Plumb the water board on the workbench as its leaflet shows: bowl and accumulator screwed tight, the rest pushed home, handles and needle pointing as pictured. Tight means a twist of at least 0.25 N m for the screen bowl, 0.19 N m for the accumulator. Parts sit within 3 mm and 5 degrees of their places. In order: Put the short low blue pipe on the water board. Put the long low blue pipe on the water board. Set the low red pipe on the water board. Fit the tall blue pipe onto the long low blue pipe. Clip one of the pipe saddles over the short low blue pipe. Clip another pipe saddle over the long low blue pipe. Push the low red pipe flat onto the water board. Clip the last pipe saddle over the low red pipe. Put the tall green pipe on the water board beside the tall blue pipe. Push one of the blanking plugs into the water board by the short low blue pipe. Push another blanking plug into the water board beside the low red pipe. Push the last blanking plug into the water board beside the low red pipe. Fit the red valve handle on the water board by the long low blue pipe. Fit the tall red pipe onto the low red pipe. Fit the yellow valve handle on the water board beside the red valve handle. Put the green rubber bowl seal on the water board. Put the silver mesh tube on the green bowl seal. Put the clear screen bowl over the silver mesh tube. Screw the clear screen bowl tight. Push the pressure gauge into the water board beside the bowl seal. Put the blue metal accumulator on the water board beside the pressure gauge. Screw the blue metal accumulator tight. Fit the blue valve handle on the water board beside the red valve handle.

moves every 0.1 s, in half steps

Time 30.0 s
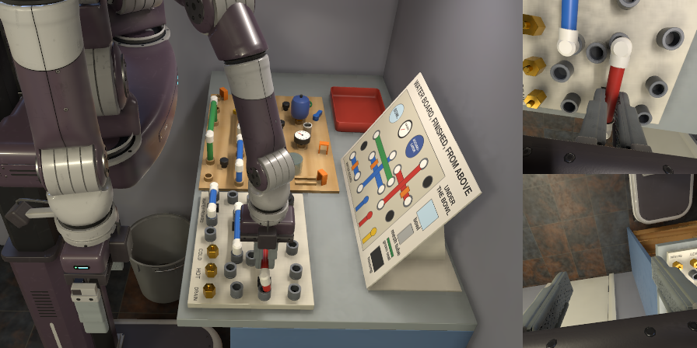C539 R457646363500600500498500600094e455521378 L515688415500600500600500500014e492572444

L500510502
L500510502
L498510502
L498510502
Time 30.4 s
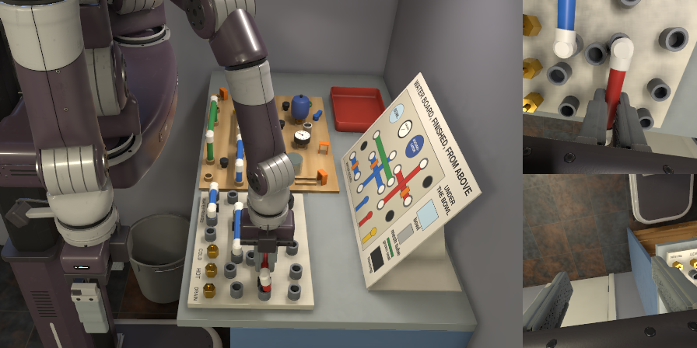C539 R457646363500600500498500600094e455521378 L515690415500600500600500500014e493574444

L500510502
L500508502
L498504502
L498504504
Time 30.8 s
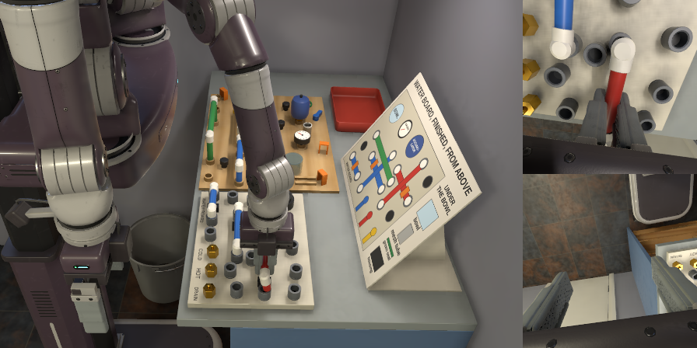C539 R457646363500600500498500600094e455521378 L515692415500600500600500500014e493575444

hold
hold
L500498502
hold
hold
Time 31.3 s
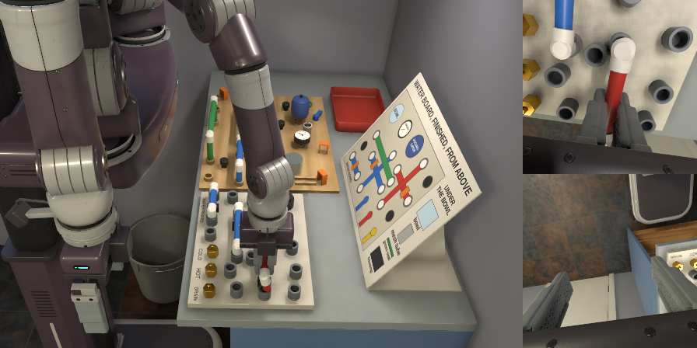C539 R457646363500600500498500600094e455521378 L515692415500600500600500500014e493575444

hold
L500500502500500500521
hold
hold
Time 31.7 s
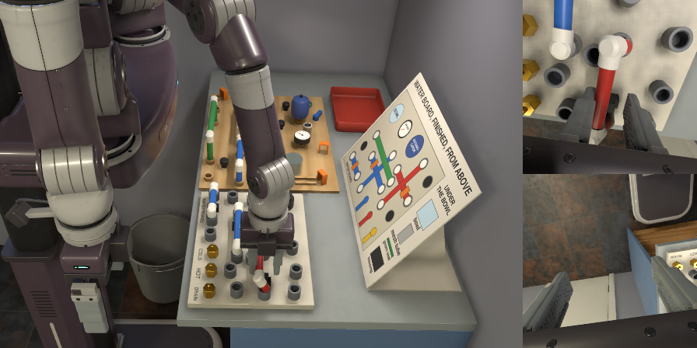C539 R457646363500600500498500600094e455521378 L515692415500600500600500500035e493575444

hold
L498494502
L498474502
L498454508
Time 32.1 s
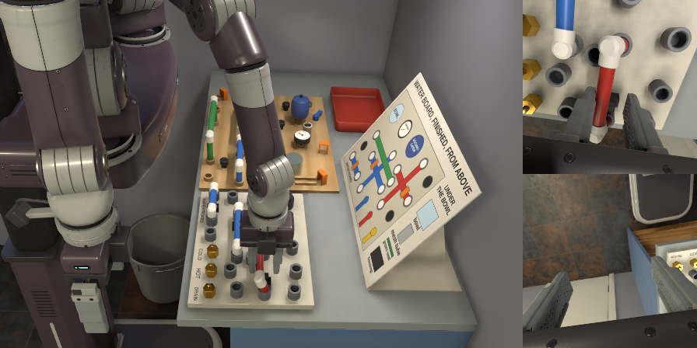C539 R457646363500600500498500600094e455521378 L515691415500600500600500500035e493573444

L494446538
L487454574
L483472608
L479488628500498502500
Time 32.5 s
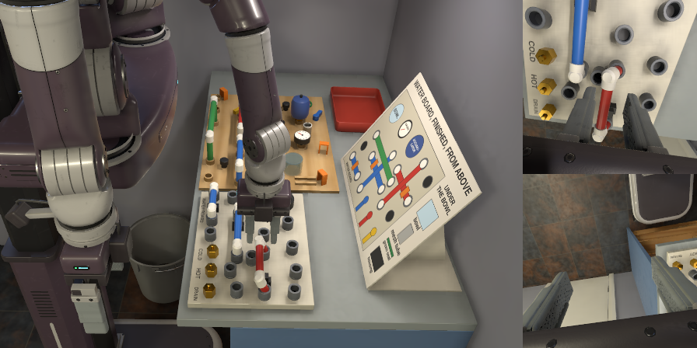C539 R457646363500600500498500600094e455521378 L512681429501600500600499500035e493560451

L476496638
L476498640
L476498640
Re500500502 L476496640e547486569
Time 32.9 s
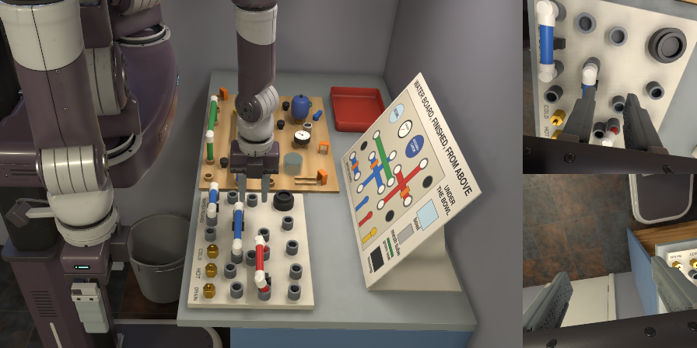C539 R457646363500600500498500600094e455521378 L508681458501600500600499501035e499555465

L474496638
L476498638
L477500634
L479502626502498500500
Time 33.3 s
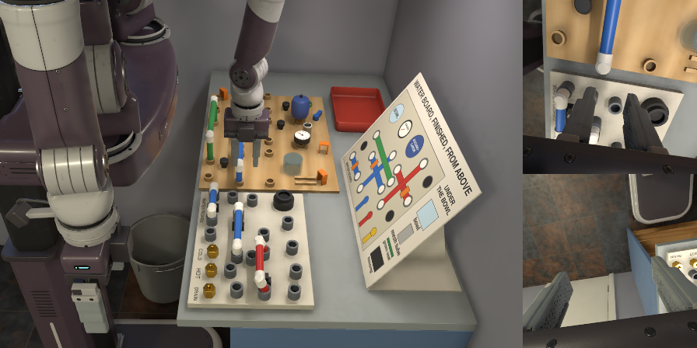C539 R457646363500600500498500600094e455521378 L503680486500600499600500501035e509554486

L481502604
L485502580
L489502550
L494500528
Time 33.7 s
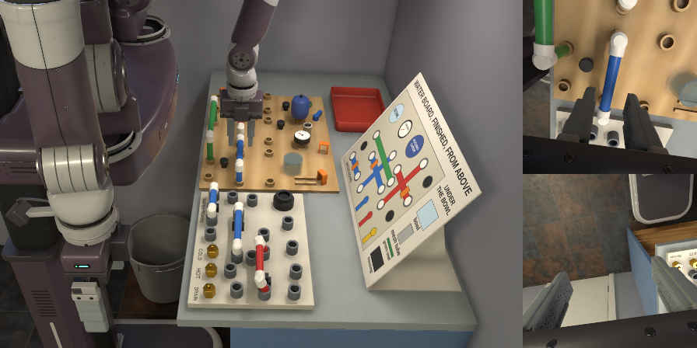C539 R457646363500600500498500600094e455521378 L500681504500600499600500501035e511555504

L498500512
hold
hold
hold
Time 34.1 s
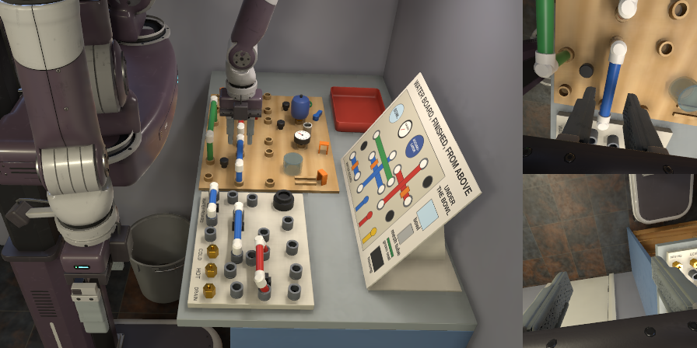C539 R457646363500600500498500600094e455521378 L500681505500600500600500501035e511555506

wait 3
L500500502
hold
hold
L498508500
L498518498
